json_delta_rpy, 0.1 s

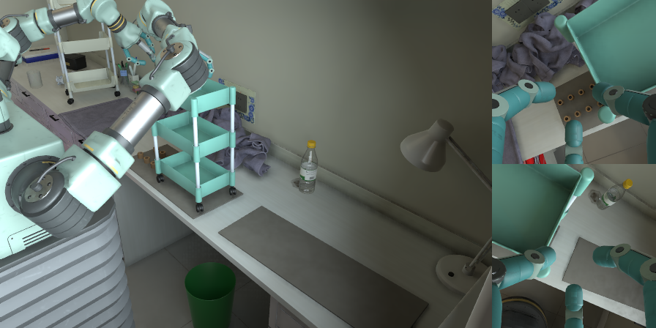R 608 66 1284, 57 -3 -82, -5 -100 0, 40, tips 0 -28 146, 24 14 146, -25 14 147. L 624 363 1283, 63 -3 -78, -5 -100 0, 40, tips 0 28 146, 24 -14 146, -24 -14 146. Base. Camera -152 -881 1699, 62 60 -51, 71 -71 2

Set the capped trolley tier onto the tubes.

{}
